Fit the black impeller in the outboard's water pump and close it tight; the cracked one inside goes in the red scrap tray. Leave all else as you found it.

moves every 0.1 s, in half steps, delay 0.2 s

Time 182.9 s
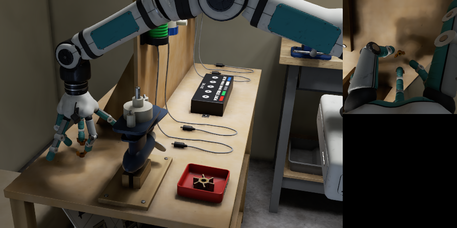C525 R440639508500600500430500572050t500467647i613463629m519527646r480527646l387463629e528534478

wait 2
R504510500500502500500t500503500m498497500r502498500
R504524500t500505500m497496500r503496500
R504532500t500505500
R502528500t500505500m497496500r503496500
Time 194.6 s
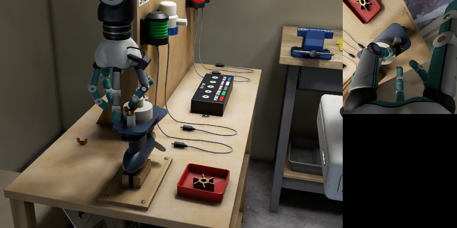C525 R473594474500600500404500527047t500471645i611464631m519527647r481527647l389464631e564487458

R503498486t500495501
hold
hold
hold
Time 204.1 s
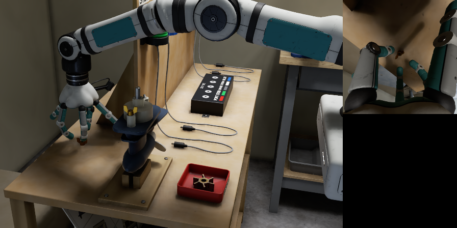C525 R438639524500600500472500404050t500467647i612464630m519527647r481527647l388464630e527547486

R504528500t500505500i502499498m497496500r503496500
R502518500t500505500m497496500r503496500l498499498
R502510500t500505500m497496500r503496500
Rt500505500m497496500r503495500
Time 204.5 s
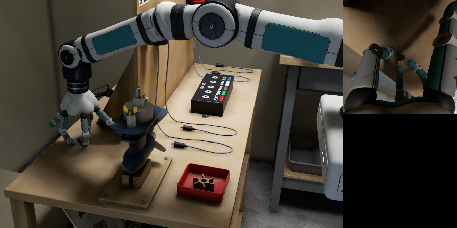C525 R438646525500600500476500403039t500473647i611464631m516522647r484522647l389464631e527551486

Rt500505500m497496500r503495500
Rt500505500m497496500r503495500
Rt500505500m497496500r503495500
Rt500505500m497496500r503496500
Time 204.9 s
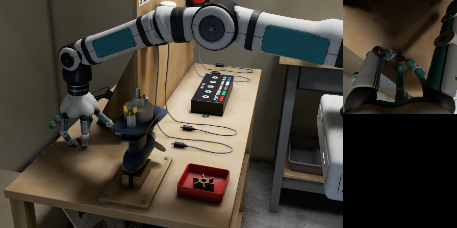C525 R438646525500600500476500403027t500479647i613463629m513518647r487517647l388464630e527552486

Rt500505500m497496500r503496500
Rt500505500m497496500r503496500
Rt500505500m497496500r503496500
Rt500505500m497496500r503496500
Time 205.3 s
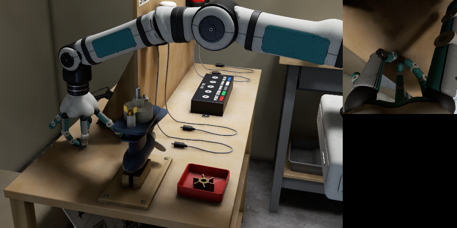C525 R438646525500600500476500403016t500485647i613463629m510514647r491513647l388464630e527552486

Rt500501500m496495500r501499500
Rt500504498i499500500m498497498r502497498
Rt500505497i497501503m498497497r503496497l502501502
Ri496501504l504501503
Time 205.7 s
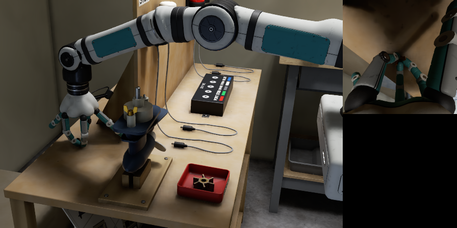C525 R438646525500600500476500403011t500487648i613463629m508511648r492511648l388464630e527552486

Rt500504497i497501503r502497498l505501504
Rl504501503
hold
R504502500i498501501
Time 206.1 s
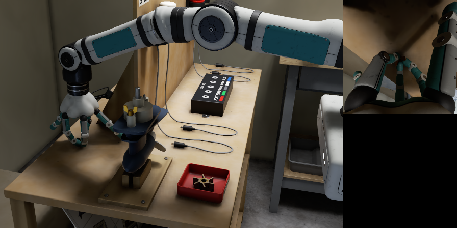C525 R438646525500600500476500403010t500488647i608465633m508511647r492511647l395466636e527552486

R504494500
R504484498500502500500
R506464494500512500500l496499497
R509448488500522500500
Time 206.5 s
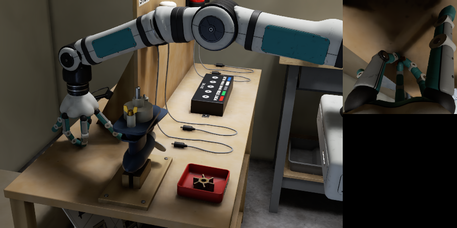C525 R438646525500600500476500403010t500487646i603467638m508511647r492511647l398467638e527550486

R513440479500530500500
R515440473500536500500
R517442471500538500500
R519448471500536500500
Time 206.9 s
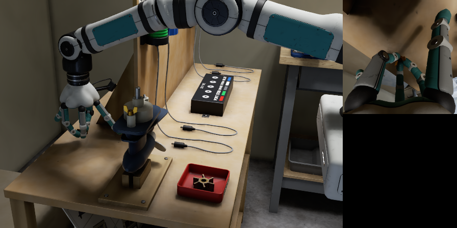C525 R440635521500600500459500409010t500487646i601467639m508511647r492511647l396466637e529537483

R519454471500536500500
R519458473498536498500
R519460477498536498500
R519462479500536500500
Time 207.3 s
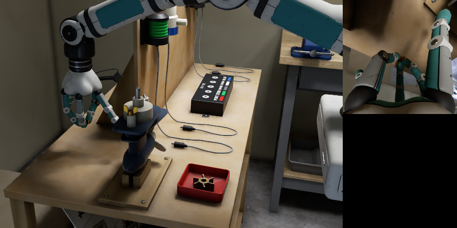C525 R443624515500600500435500424010t500487646i601467639m508511647r492511647l395466636e533525479

R519464479500536500500
R521466479500536500500
R521470479500536500500
R519470481500536500500
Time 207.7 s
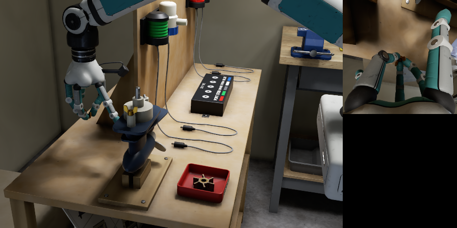C525 R447617510500600500416500446010t500487646i601467639m508511647r492511647l395466636e537516476

R521470483498538500500
R521470483498538500500
R521470483500536498500
R523470485500536498500
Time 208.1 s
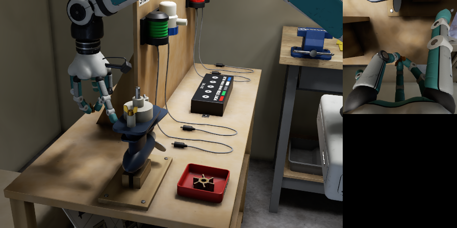C525 R451610506500600500404500472010t500487646i601467639m508511647r492511647l395466636e542509474

R523472485500536500500
R523472485500536500500
R525472485500536500500
R527470485500536500500
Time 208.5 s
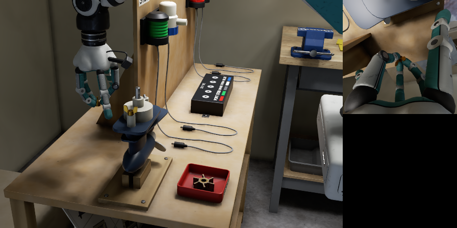C525 R456604502500600500400500500010t500487646i601467639m508511647r492511647l395466636e546503471

R529470485498536500500
R531470485498536500500
R533470486500536500500
R535470486500536498500m498498499r501496498
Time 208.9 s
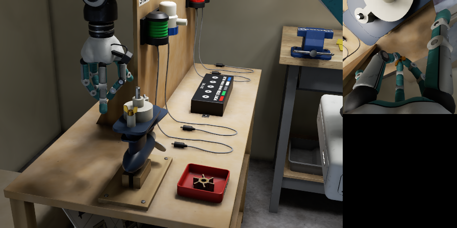C525 R461598498500600500404500527010t500487646i601467639m508511647r492511647l395466636e552497469

R539470486500536498500
R543470486500536500500
R550470488500536500500
R556472490500536500500
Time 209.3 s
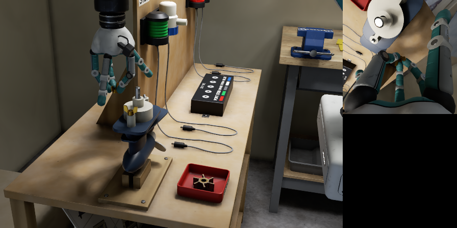C525 R469592495500600500415500553011t500487646i601467639m508511647r492510647l395466636e561490466

R558484491500534500500
R556496496498530500500
R540510498498524500500
R522518501500516498500
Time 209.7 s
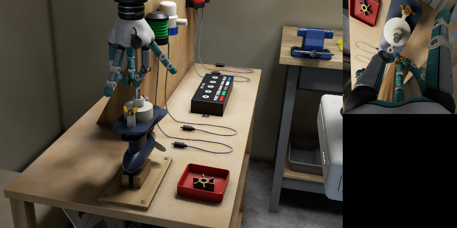C525 R481588493500600500432500574011t500487646i601467639m508511647r492510647l395466636e571484463

R510516502500508498500
R504508500500504500500
hold
hold
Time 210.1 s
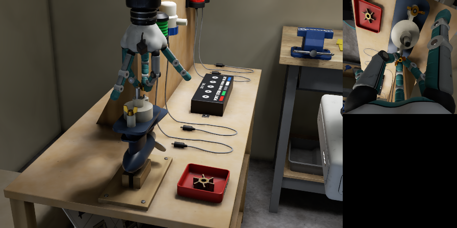C525 R485591493500600500441500581011t500487646i601467639m508511647r492510647l395466636e572484463

hold
Rt500503499r503497498
hold
hold
